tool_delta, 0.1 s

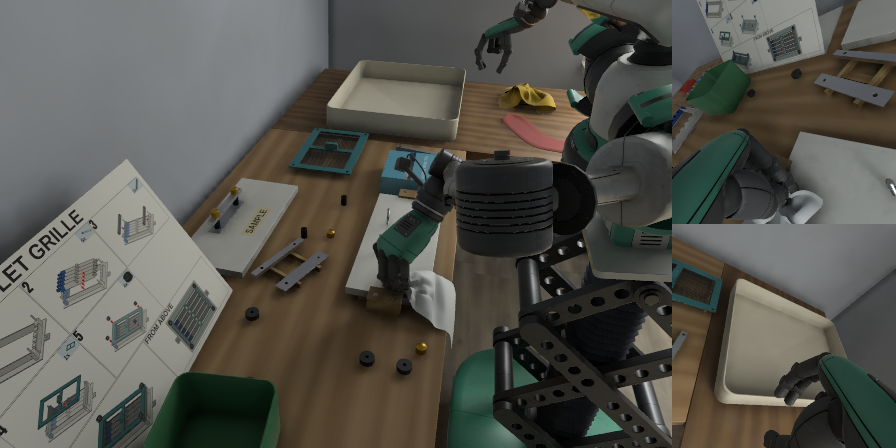R 424 415 1341, 0 100 0, -73 0 68, 34, tips 15 22 124, 24 72 125, 7 71 125, -10 40 66, -22 39 60. L 103 594 677, 0 100 0, 81 0 58, 0, tips 12 -52 121, 21 -45 124, 3 -52 127, -12 -47 122, -27 -48 109. Camera 638, 0 57 82, 100 0 0

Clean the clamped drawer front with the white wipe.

R501501500500500500500t500500500i500500500m500500500r500500500l500500500 L527536505500500500500t508473483i497517491m503516492
